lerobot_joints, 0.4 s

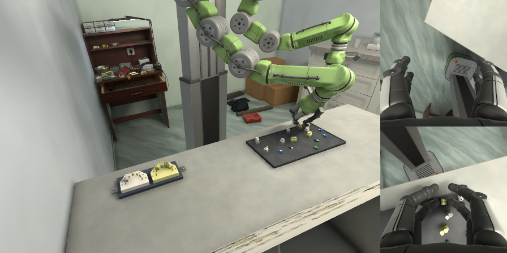R joints -22 31 6 54 149 144 88, 448 65 51, -47 25 -85, 47 88 0, 18, tips 18 -17 147, 18 17 147, -18 17 147, -18 -17 146. L joints 30 -29 75 63 53 -139 127, 399 381 122, 0 0 -100, 23 -97 0, 126, tips 18 74 147, 18 -74 147, -18 -74 147, -18 74 147. Torso joints 823. Base. Camera 843 -742 504, -73 47 -50, 57 81 -7
{"right_j1.pos": -22.3, "right_j2.pos": 31.4, "right_j3.pos": 5.6, "right_j4.pos": 54.4, "right_j5.pos": 148.7, "right_j6.pos": 144.5, "right_j7.pos": 88.4, "right_grip.pos": 14, "right_thumb_x.pos": 18.4, "right_thumb_y.pos": -16.7, "right_thumb_z.pos": 146.7, "right_index_x.pos": 18.4, "right_index_y.pos": 17.0, "right_index_z.pos": 146.8, "right_middle_x.pos": -18.4, "right_middle_y.pos": 17.4, "right_middle_z.pos": 146.5, "right_ring_x.pos": -18.4, "right_ring_y.pos": -17.4, "right_ring_z.pos": 146.4, "left_j1.pos": 29.9, "left_j2.pos": -28.8, "left_j3.pos": 74.8, "left_j4.pos": 62.6, "left_j5.pos": 53.3, "left_j6.pos": -139.1, "left_j7.pos": 126.6, "left_grip.pos": 100, "left_thumb_x.pos": 18.4, "left_thumb_y.pos": 74.0, "left_thumb_z.pos": 146.6, "left_index_x.pos": 18.4, "left_index_y.pos": -74.1, "left_index_z.pos": 146.5, "left_middle_x.pos": -18.4, "left_middle_y.pos": -74.1, "left_middle_z.pos": 146.5, "left_ring_x.pos": -18.4, "left_ring_y.pos": 74.1, "left_ring_z.pos": 146.5, "t1.pos": 823.1, "forward.pos": 0.0, "left.pos": 0.0, "turn_left.pos": 0.0}

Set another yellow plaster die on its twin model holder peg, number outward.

{"right_j1.pos": -22.3, "right_j2.pos": 32.9, "right_j3.pos": 3.1, "right_j4.pos": 52.7, "right_j5.pos": 152.3, "right_j6.pos": 139.0, "right_j7.pos": 91.1, "right_grip.pos": 14, "right_thumb_x.pos": 18.4, "right_thumb_y.pos": -16.8, "right_thumb_z.pos": 146.7, "right_index_x.pos": 18.4, "right_index_y.pos": 17.4, "right_index_z.pos": 146.6, "right_middle_x.pos": -18.4, "right_middle_y.pos": 17.3, "right_middle_z.pos": 146.3, "right_ring_x.pos": -18.4, "right_ring_y.pos": -17.4, "right_ring_z.pos": 146.3, "left_j1.pos": 29.9, "left_j2.pos": -28.8, "left_j3.pos": 74.8, "left_j4.pos": 62.6, "left_j5.pos": 53.3, "left_j6.pos": -139.1, "left_j7.pos": 126.6, "left_grip.pos": 100, "left_thumb_x.pos": 18.4, "left_thumb_y.pos": 74.0, "left_thumb_z.pos": 146.6, "left_index_x.pos": 18.4, "left_index_y.pos": -74.1, "left_index_z.pos": 146.5, "left_middle_x.pos": -18.4, "left_middle_y.pos": -74.1, "left_middle_z.pos": 146.5, "left_ring_x.pos": -18.4, "left_ring_y.pos": 74.1, "left_ring_z.pos": 146.5, "t1.pos": 823.1, "forward.pos": 0.1, "left.pos": 0.0, "turn_left.pos": 0.0}
